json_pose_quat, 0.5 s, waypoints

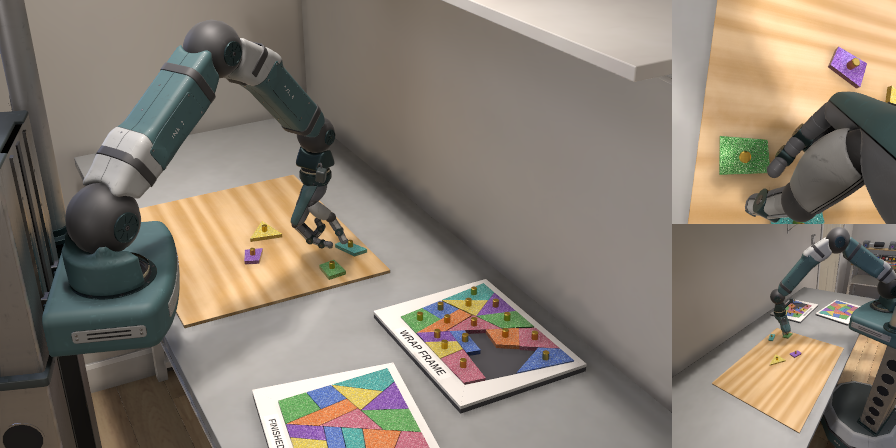R 441 349 54, 52 -25 -82, -80 21 -57, 14, tips 18 13 126, 19 43 118, 5 40 64. Base. Camera 302 -1335 985, 8 88 -46, 99 -11 -4
{"arm": {"position": [0.441, 0.349, 0.054], "rotation": [0.139, -0.568, 0.766, -0.266], "gripper": 0.014, "thumb": [0.018, 0.013, 0.126], "index": [0.019, 0.043, 0.118], "middle": [0.005, 0.040, 0.064]}, "base": [0.000, 0.000, 0.000]}

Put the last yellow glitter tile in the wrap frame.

{"arm": {"position": [0.345, 0.450, 0.055], "rotation": [0.138, -0.830, 0.509, -0.181]}}
